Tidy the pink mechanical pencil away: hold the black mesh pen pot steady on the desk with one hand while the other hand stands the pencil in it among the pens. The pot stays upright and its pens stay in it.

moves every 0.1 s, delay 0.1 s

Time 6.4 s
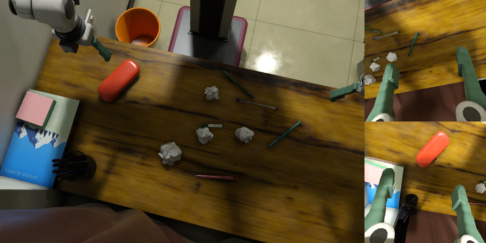C578 R430704342500600500597500477100e425668399 L602699307500600500597500477100e605662366

hold
R500499499499502500500 L498499499499502500500
R499498497498505500500 L496499497499504500500
R498496493496512500500 L491498493498509501500
R496493488493519500500 L485496489496515501460
R495490482490527499500 L479494484494522500460
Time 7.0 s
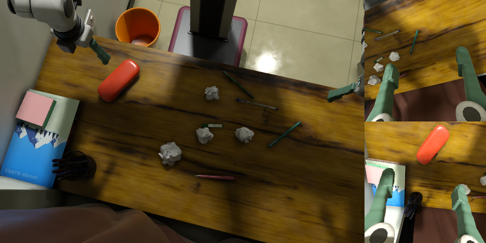C578 R429702339499600494592498461100e424667399 L599698304499600497593500464096e602662364

R494487478488534498500 L473492480492529500460
R493485475486539496500 L469491477491533499460
R492484474484542494500 L467490475490535497460
R492483473483542491500 L466490474490537495460
R492483473482542489500 L466490475490538494460
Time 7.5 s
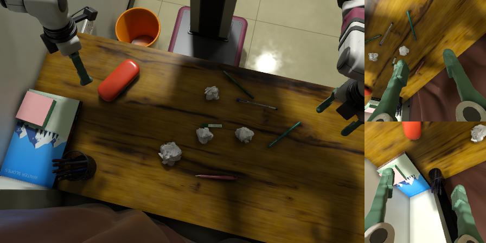C578 R425694326495595469542474413100e421665398 L582693291496598482554487417053e589664357

R492483473482541486500 L467490475490538492460
R493483473481539484500 L467490475490538490464
R493483473481538483500 L467490474490539489500
R493483473481537481500 L467490474490539487500
R493483473480536478500 L467490475490539485500
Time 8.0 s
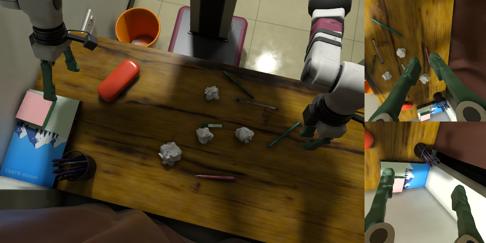C578 R421684311489582444464444426100e420663396 L564687277495594468482467407008e572661351

R493482473479534476500 L467490475490540484500
R492482474479532475500 L467490475490540483500
R493482474478531474500 L467490475490540482500
R493483474478528472500 L467490476490540480500
R493483475479525472500 L468490476490539479500
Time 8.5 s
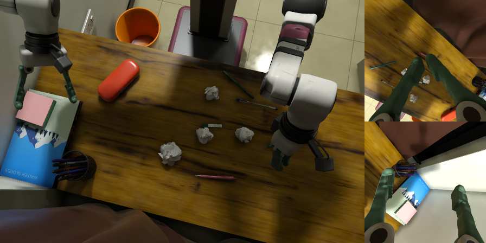C578 R417675296483561423410459487100e421662394 L545682264496589454415473454005e556654346

R494485478481522474500 L472491478491535480500
R495487481483517477500 L477493482492529483500
R496490486486512482500 L482495486494522487500
R498493491491508488500 L488496491496515490500
R500496495495504493500 L494497495497509494500
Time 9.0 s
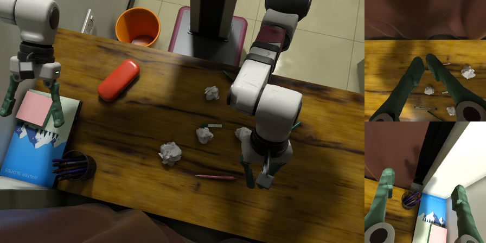C578 R414668286480545413402497521100e423661392 L533679255497584445400498504005e547646343

R500498498498502497500 L498499498
hold
hold
hold
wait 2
R500502501 L500502500
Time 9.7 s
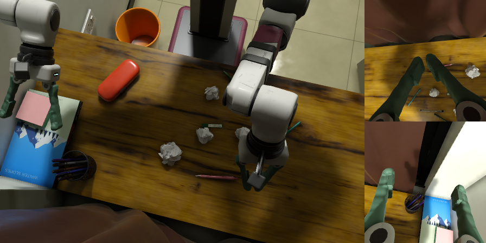C578 R414668286479544413403500523100e423661392 L532678254496583444400500507005e546646343

R500506501e500507501 L500505500e500506500
R500510500e500511500 L500509500e500511500
R500513500e500514500 L500513500e500515500
R500516499e500517500 L500517500e500517500
R500520500e500520501 L500521500e500520500
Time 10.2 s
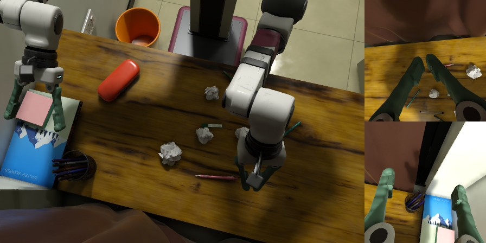C578 R414674286479544413403500523100e423668392 L532685254496583444400500507005e546652343

R500523500e501522501 L500523500e500521500
R500526500e501523502 L500526500e500522501
R500523500e501522501 L500523500e500522501
R500521500e500522501 L500521500e500522500
R500522501e500522501 L500521500e500522500
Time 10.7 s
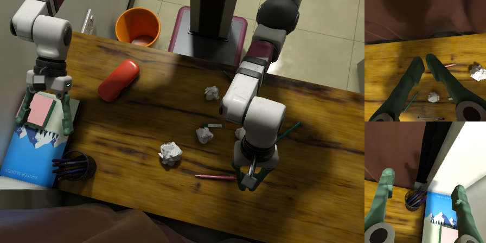C578 R414687286479544413403500523100e423680392 L532698254496583444400500507005e546664344

R500522501e500522501 L501521500e500522500
R500521500e500522500 L500521501e500522500
R500521500e500522500 L500521501e500522500
R500521500e500522501 L500522500e500521500
R500520500e500521501 L500520500e500520500
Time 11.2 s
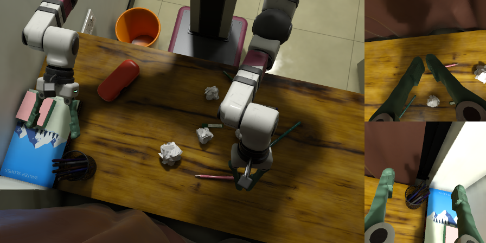C578 R414699286479544413403500523100e423692392 L532710254496583444400500507005e546676344

R500521500e500521501 L500520500e500520500
R500520500e500521501 L500520500e500520500
R500521500e500521501 L500521500e500521500
R500520500e500521501 L500520500e500521500
R500521500e500522501 L500521500e500521500
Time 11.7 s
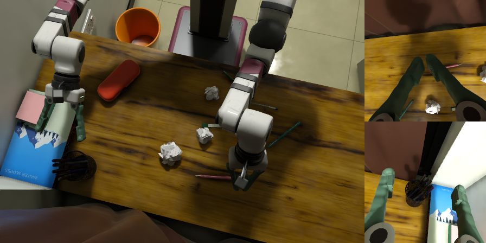C578 R414711286479544413403500523100e423703392 L532721254496583444400500507005e546687344

R500520500e500522501 L500520500e500521500
R500521500e500522501 L501521500e501522500
R500521501e500522501 L501522500e501522500
R501522501e500522501 L500522500e500522500
R500521500e500522501 L500521501e500522500
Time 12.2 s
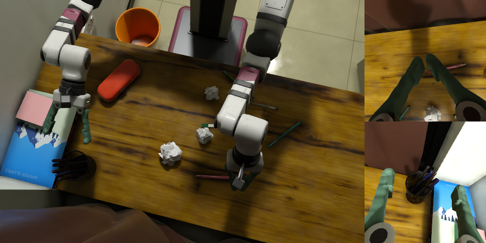C578 R414723286479544413403500523100e423715392 L533733254496583444400500507005e546699343

R500521500e500521500 L500520501e500521500
R500520500e500520500 L500520500e500520500
R500521500e500521501 L500521500e500520500
R500520500e500521500 L500520500e500520500
R500520500e500521501 L500521500e500521500
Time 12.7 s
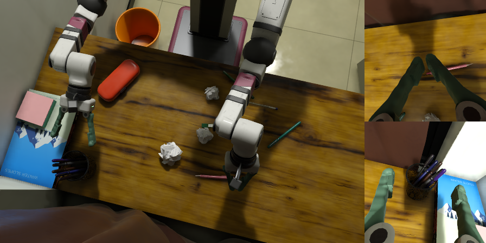C578 R414734286479544413403500523100e423727392 L533745254496583444400500507005e546711344

R500520500e500521501 L500521500e500521500
R500520500e500521501 L500520500e500521500
R500520500e500521500 L500519500e500521500
R500519500e499521500 L500518500e500521500
R500516500e499520500 L500516500e500520499
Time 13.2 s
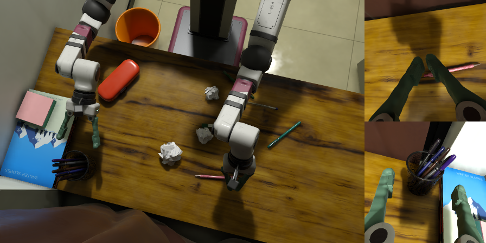C578 R414745286479544413403500523100e423738392 L532756254496583444400500507005e546722343

R500512500e499515500 L500512500e500515500
R501507500e500509500 L500508501e500509500
R501503501 L501504501e500504500
hold
R500501500
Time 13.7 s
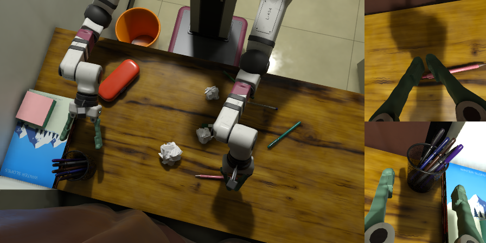C578 R414749286479544413403500523100e423742392 L533759254496583444400500507005e546727343

hold
hold
hold
R500502498499500500500 L500502500
R499504494 L500505501
R497507489 L499508501
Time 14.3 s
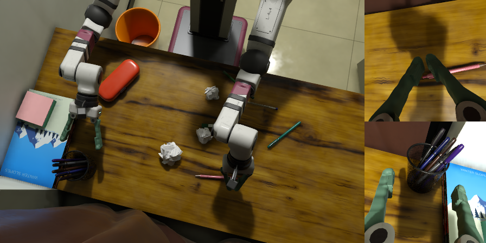C578 R414750285479544412403500523100e423742391 L533760254496583444400500507005e546727344

R496509483 L499512500
R495512478 L500515500
R495513475 L500518500
R495512476 L500517500
R496510480500499500480 L500514501
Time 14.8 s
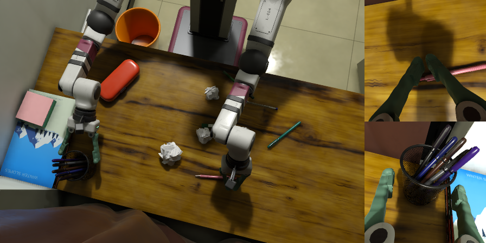C578 R411756273480544412403500523100e428736381 L532768254496583444400500507005e546729345

R497507487 L500509502
R498504493 L501505504
R499502497 L501501508
R500501499500501500500 L502501513
R500500500 L501501519
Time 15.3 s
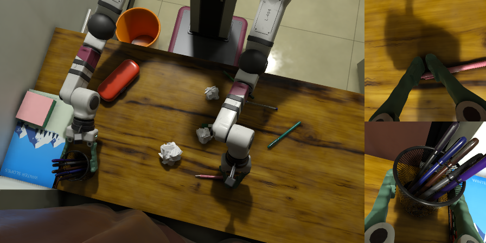C578 R410758269480543412403500523090e430731376 L533771258496583444400500507005e547735348

L500501524
L497501528
L495501529
L492501526
R500500500500500500493 L491501521
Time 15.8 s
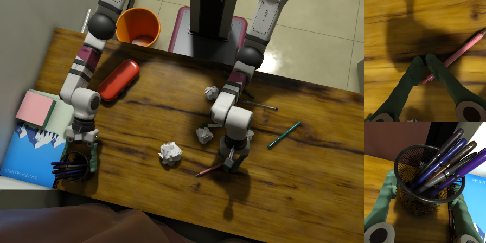C578 R410758269480544412403500523087e430731376 L531771272496582443400500507006e546747358

L493501515
L495501510
L497500505
L498497502501500500527
L500488499
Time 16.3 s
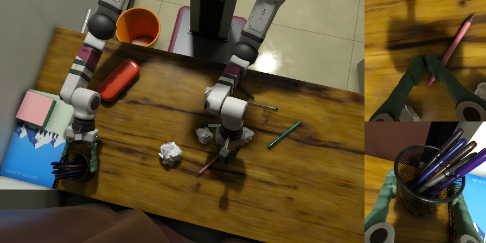C578 R410758269480544412403500523087e430731376 L529770277496583444400500506005e543749361

L501479498500499500500
L501476499501494502500
L500476500502488504500
L500482501503481506500
L500489502504475507500
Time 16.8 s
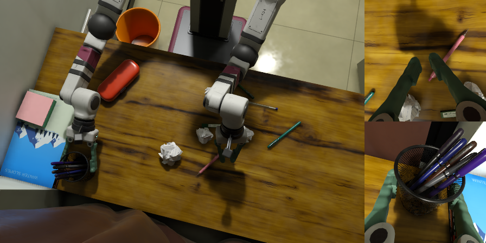C578 R410758269480543412403500523087e430731376 L529759276501584446401494489024e542743356

L500494503505468509500
L499498504505462511500
L499500504506459512500
L499500504506459512500
L499500504506459512500
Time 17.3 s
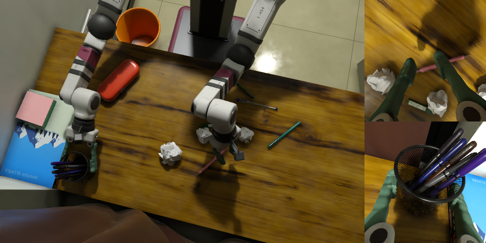C578 R410758269480543412403500523087e430731376 L529758278516591462434482427032e537733351

L498501505506458513500
L498500505505458513500
L498500505505459512500
L497500505506459513500
L497500504506459513500
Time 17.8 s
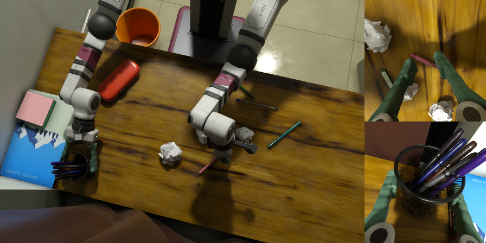C578 R410758269480543412403500523087e430731376 L527758281514598486509485402032e537721344

L497500504505462512500
L497500503505467510500
L498500502504474508500
L499499502503481506500
L499499501502489504500
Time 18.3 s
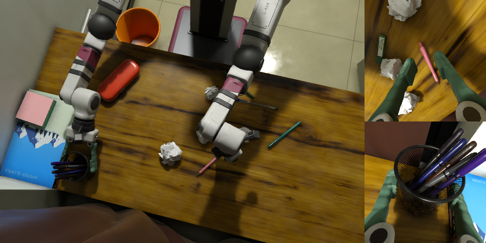C578 R410758269480543412403500523087e430731376 L526758283501600500562499422032e540715341

L499500500501494502500
hold
L500500500
hold
hold
R500499500 L500502500
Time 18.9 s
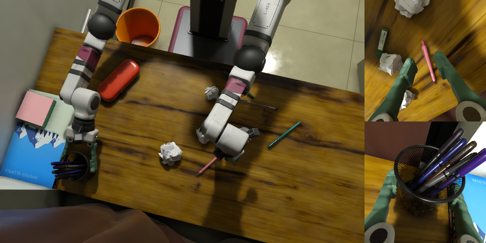C578 R410758269480543412403500523087e430731376 L526758283500600500566501425032e540715341

R501497501500499500500 L501505501
R504496503500498500500 L501510501499500499500
R509495505500496500500 L502515501
R515497509500493500500 L501519501
R522498512499490500500 L501522501
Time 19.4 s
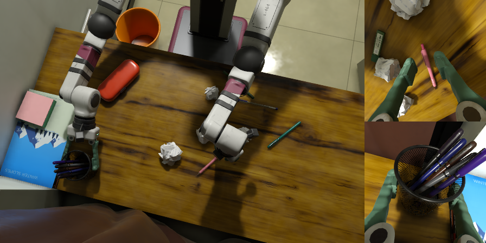C578 R414757271485544411401500517087e429735379 L526765283501600500566499425032e541719342

R529499514499487500500 L501521501
R535499514500484500500 L500517500500499500474
R539500514500483500500 L500511500
R540500513500483500500 L500506500
R536500512500484500500 L500505500
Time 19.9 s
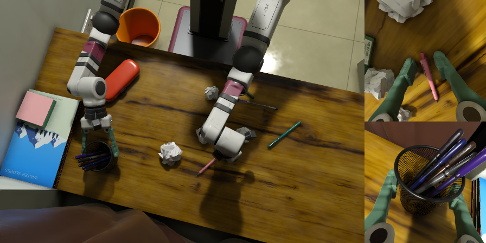C578 R432756278510543410401500489087e430743386 L526772283500600500567500426029e540720342

R532501509500486500500
R525502506500489500500
R518502504500492500500
R511503503
R505504501500498500500
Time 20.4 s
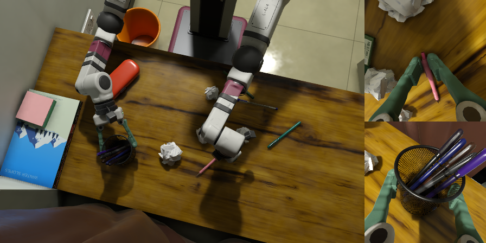C578 R444757282525543413404500472087e433747388 L526772283500600500567500426010e540720342

R502504500
hold
hold
L501499499
R500501499501500500504 L501492499
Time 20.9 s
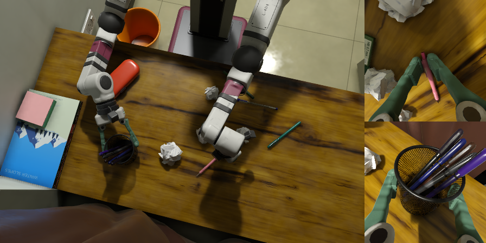C578 R444758282526543414404500471087e433747388 L526772283501600500567499426010e540720342

L499480499499499501500
R500501500500500500500 L497471500499498502500
R500501500 L493469501498494504500
L488471500497488507500
L482477499497482511500
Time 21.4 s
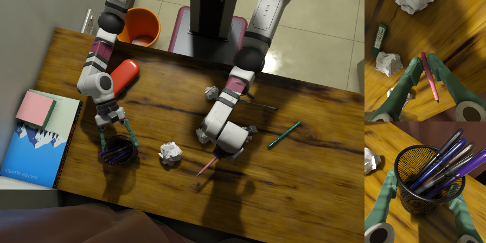C578 R444758282526543414404500471087e433747388 L523758283495600495574501433010e542720342

L477481499497478516500
L472481499498474520500
L469479499500471523500
L468478499503469525500
L468478499505470526500
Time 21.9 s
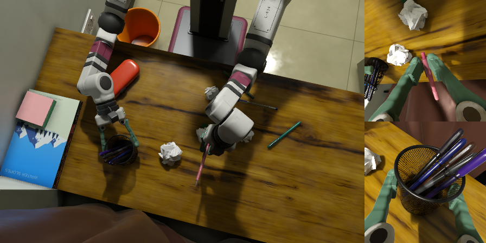C578 R444758282526543414404500471087e433747388 L508746283464592483592532476010e544726344

L468478499508471527500
L468478499511472528500
L469478500514474530500
L469477500517475530500
L469477500519477531500
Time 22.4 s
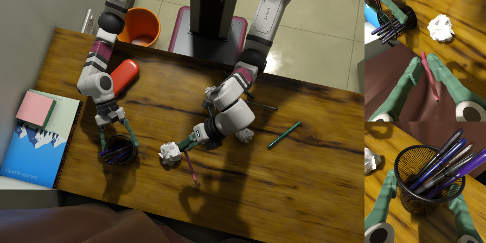C578 R444758282526543414404500471087e433747388 L491734283432569474561572532010e545730346

L469477499521479531500
L469477500524481532500
L469476500526483532500
L470476500527485532500
L470477500529487533500
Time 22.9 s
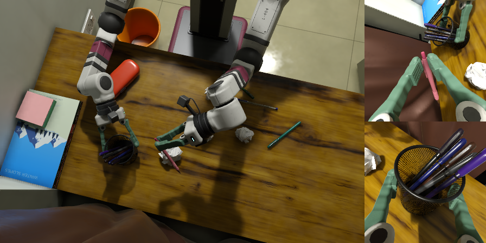C578 R444758282526543414404500471087e433747388 L474721283411534470499564577010e542734349

L471477500531490533500
L472478500531493532500
L474479500528496529500
L478483500524498525500
L484490500519499519500
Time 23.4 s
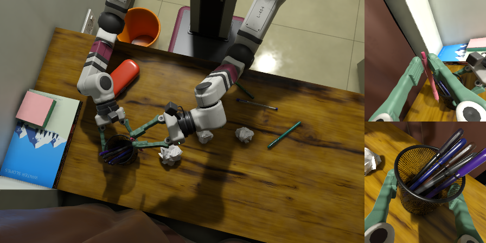C578 R444758282526543414404500471087e433747388 L459709283405499469469504595010e536734352

L488498500514500513500
L493505501508500508500
L496509501
L498509501
L499506501500500500500
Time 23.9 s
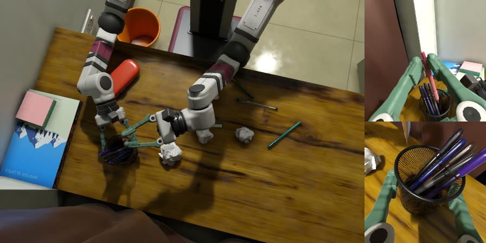C578 R444758282526543414404500471087e433747388 L455711283406490468469486594010e534735354

hold
hold
hold
L499503500
L498508500500501499500
L497515501
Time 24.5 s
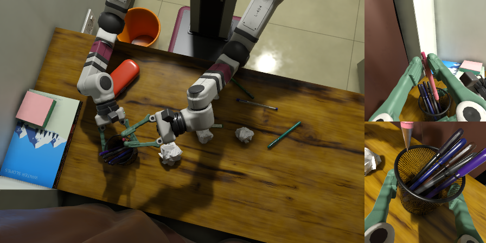C578 R444758282526543414404500471087e433747388 L454714284406491468470486594010e534736355

L496521501
L495529503
L496535503
L496535503
L496532503
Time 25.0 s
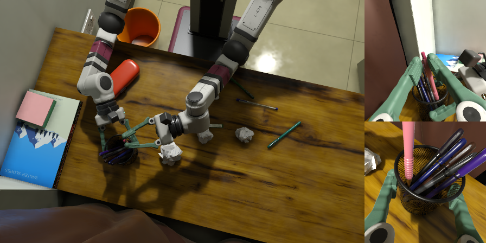C578 R444758282526543414404500471087e433747388 L452729285406491468470486594010e534739357

L496527503
L497522503
L498517502
L499511501501500500515
L499506500
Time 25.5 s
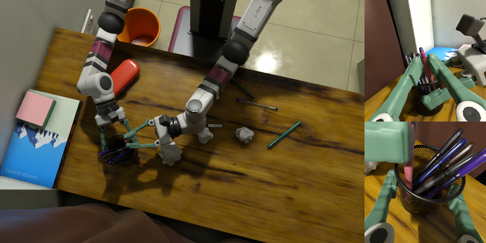C578 R444758282526543414404500471087e433747388 L451740287406491468470486594010e535740358

L499504500
hold
hold
hold
hold
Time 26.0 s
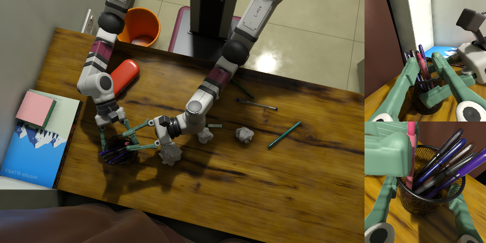C578 R444758282526543414404500471087e433747388 L450741287406491468470486594025e534740357

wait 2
L503499501
L507498502
L513494504
L519490506500500500540
L526485509500500500540
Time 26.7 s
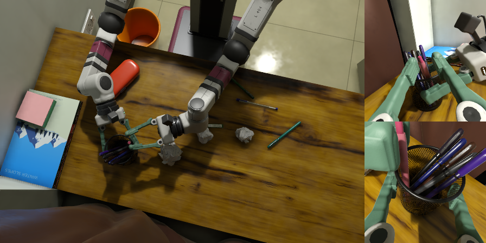C578 R444758282526543414404500471087e433747388 L455739288406491468470486594025e537745361

L532481511500500500540
L535479512500500500540
L535478512499500501540
R500499500 L531480511499501501540
R499498499 L525483509500501501540
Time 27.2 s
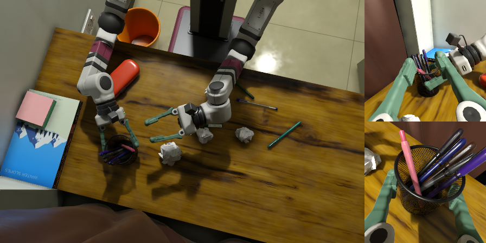C578 R444758282526543414404500471087e433747388 L472729294406491468469486594044e545754368

R495496498500502500500 L518487506500500500540
R490495497500504500500 L512492505500500500540
R483496496500507500500 L506495503500501500534
R477499494500510500500 L502498501
R470500491500513500500
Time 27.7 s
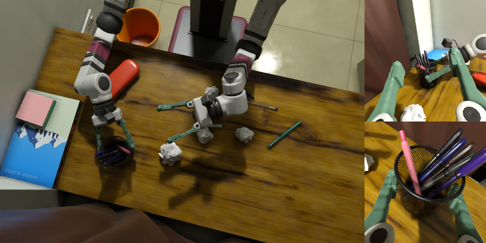C578 R439757281519544412402500478087e431745387 L480724297405492468470486594088e549755368

R464499489499516500500
R461499488499517500500
R462499487500517500500
R466499486500516500500
R471499486500514501500
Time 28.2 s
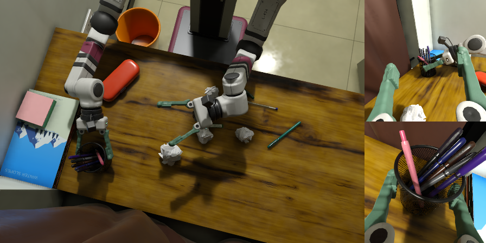C578 R419757274493543410400501508087e429738382 L480724296405492469470486594100e549755367

R479500488500510501500
R486500491500507500500
R493502495500505500500
R497504498500502500514
hold
